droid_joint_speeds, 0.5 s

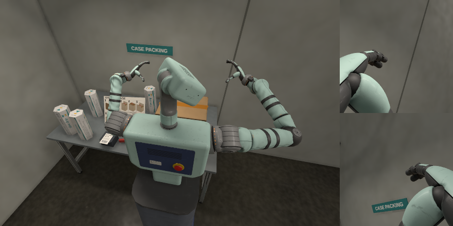R joints 31 78 -10 107 163 -29 5, 467 -231 749, 8 98 -16, 87 1 50, 81, tips 12 -31 89, 18 110 90, 3 110 91. L joints 29 35 20 109 117 -70 48, 464 243 704, 9 -98 -16, -87 0 -50, 81, tips 13 31 89, 18 -110 90, 3 -111 91. Torso joints 448. Base. Camera -449 -87 1157, 75 15 -64, 20 -98 0

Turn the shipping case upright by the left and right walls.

[0.05, 0.00, -0.05, 0.00, -0.02, 0.03, 0.01, 0.00, 0.000, 0.000, 0.000, 0.000, 0.000, 0.000, 0.000, 0.000, 0.000, 0.00, 0.00, 0.01, -0.03, 0.03, -0.02, -0.03, 0.00, 0.000, 0.000, 0.000, 0.000, 0.000, 0.000, 0.000, 0.000, 0.000, 0.000, 0.000, -0.001, -0.001]
